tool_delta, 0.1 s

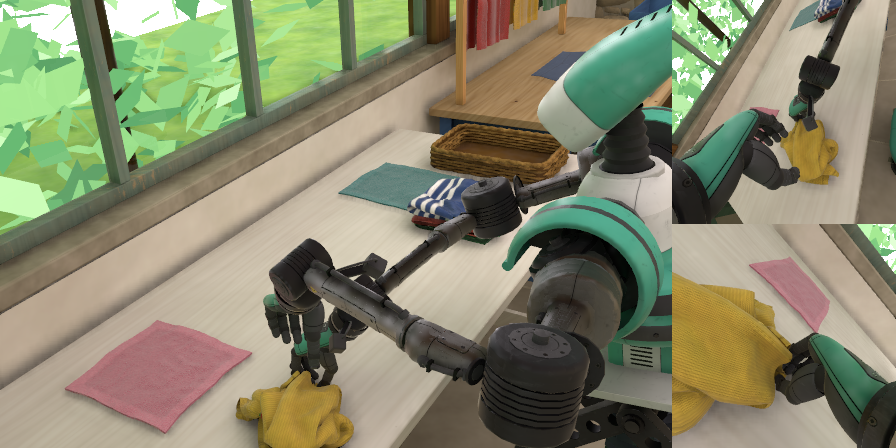R -92 866 1083, 0 100 0, -93 0 36, 7, tips 16 40 121, 21 61 124, 4 63 124, -13 62 122, -27 63 109. L -85 665 923, 0 100 0, 24 0 -97, 50, tips 15 -14 124, 21 -80 125, 4 -80 125, -13 -80 122, -27 -82 110. Base. Camera 880, -3 45 89, 100 7 0

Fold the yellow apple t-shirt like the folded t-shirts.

R500503500500500500493t502517493i499490496m500495498r500498500l500499500 L500500500500500500501t500501500i500500500m500500500r500500500l500499500 B500500500
